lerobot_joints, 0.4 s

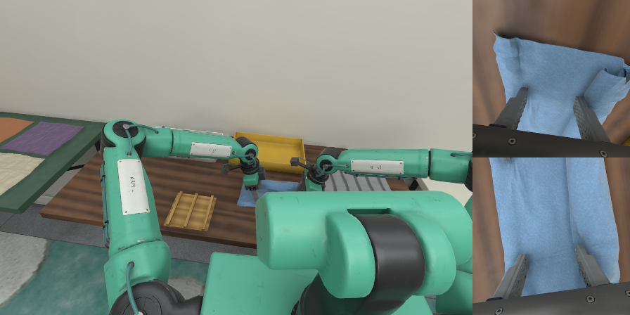R joints 111 33 -121 104 -69 51 -27, 578 -86 16, 4 31 -95, 100 -6 2, 62. L joints 108 29 -116 99 -67 55 -37, 589 60 16, -1 -31 -95, 100 -9 2, 62. Torso joints 472. Base. Camera -68 114 698, 78 5 -62, 9 -100 4
{"right_j1.pos": 111.3, "right_j2.pos": 32.6, "right_j3.pos": -120.5, "right_j4.pos": 104.0, "right_j5.pos": -68.8, "right_j6.pos": 51.4, "right_j7.pos": -26.5, "right_grip.pos": 56, "left_j1.pos": 107.5, "left_j2.pos": 29.4, "left_j3.pos": -116.1, "left_j4.pos": 98.6, "left_j5.pos": -66.6, "left_j6.pos": 55.4, "left_j7.pos": -36.6, "left_grip.pos": 56, "t1.pos": 472.1, "forward.pos": 0.0, "left.pos": 0.0, "turn_left.pos": 0.0}

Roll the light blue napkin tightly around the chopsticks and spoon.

{"right_j1.pos": 112.6, "right_j2.pos": 32.7, "right_j3.pos": -120.5, "right_j4.pos": 104.9, "right_j5.pos": -68.7, "right_j6.pos": 52.5, "right_j7.pos": -25.4, "right_grip.pos": 57, "left_j1.pos": 108.8, "left_j2.pos": 29.6, "left_j3.pos": -116.3, "left_j4.pos": 99.7, "left_j5.pos": -66.6, "left_j6.pos": 56.4, "left_j7.pos": -35.0, "left_grip.pos": 56, "t1.pos": 471.7, "forward.pos": 0.0, "left.pos": 0.0, "turn_left.pos": 0.0}
